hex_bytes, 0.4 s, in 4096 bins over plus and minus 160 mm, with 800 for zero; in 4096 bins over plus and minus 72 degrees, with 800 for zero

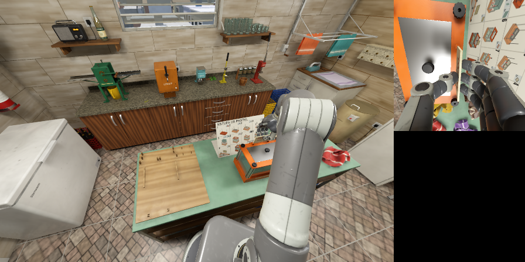R 446 647 585, -4 99 11, -23 -11 97, 0, tips 0 -13 175, 30 10 178, 0 10 178, -30 10 179. Base. Camera 936, 0 72 70, 100 0 0

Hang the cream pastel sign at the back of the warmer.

7FC7EF87D800800800FFF800800800800800800800800800800800800800800800
